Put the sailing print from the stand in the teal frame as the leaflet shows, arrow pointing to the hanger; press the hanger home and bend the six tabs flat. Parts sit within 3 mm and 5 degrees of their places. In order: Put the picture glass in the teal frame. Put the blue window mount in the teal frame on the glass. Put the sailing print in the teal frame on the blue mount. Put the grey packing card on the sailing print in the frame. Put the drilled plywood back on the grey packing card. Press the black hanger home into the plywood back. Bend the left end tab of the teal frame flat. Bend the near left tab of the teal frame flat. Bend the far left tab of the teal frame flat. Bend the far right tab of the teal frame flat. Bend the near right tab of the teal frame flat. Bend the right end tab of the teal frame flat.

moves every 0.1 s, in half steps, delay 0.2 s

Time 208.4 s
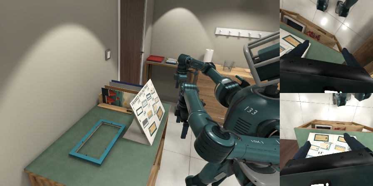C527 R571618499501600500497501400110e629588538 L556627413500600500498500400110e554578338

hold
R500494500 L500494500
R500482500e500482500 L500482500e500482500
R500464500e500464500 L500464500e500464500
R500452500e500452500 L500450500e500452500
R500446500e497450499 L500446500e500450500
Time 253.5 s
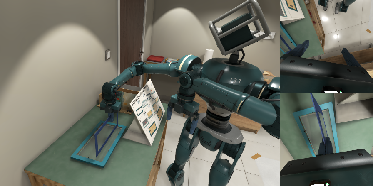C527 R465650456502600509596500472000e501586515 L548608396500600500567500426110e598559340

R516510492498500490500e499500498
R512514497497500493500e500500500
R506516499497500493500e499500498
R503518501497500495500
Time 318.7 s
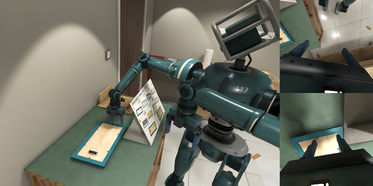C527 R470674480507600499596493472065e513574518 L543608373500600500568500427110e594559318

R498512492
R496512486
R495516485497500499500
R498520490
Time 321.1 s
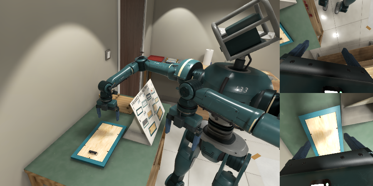C527 R458650463505600506596497472110e506577512 L543608373500600500568500427110e594559318

R467452458507498501500
R475464470505500502500
R486480484
R495494494
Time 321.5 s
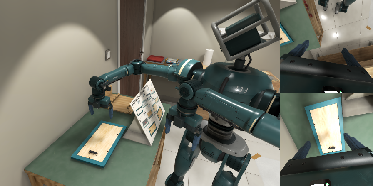C527 R451639453505599512596499472110e499580502 L543608373500600500568500427110e594559318

hold
hold
hold
hold
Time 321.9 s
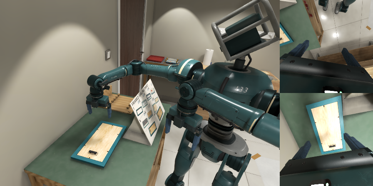C527 R449638452504599513596500472110e497580499 L543608373500600500568500427110e594559318

hold
hold
hold
hold
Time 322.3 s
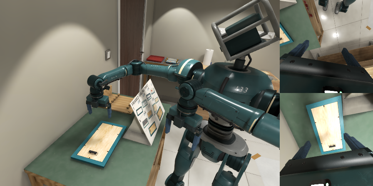C527 R449638452504599513596500472110e498580499 L543608373500600500568500427110e594559318

hold
hold
hold
hold
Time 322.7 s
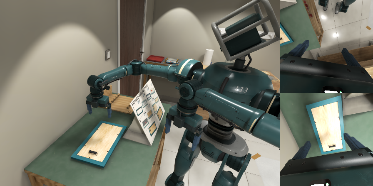C527 R449638452504599513596500472110e498580499 L543608373500600500568500427110e594559318

done
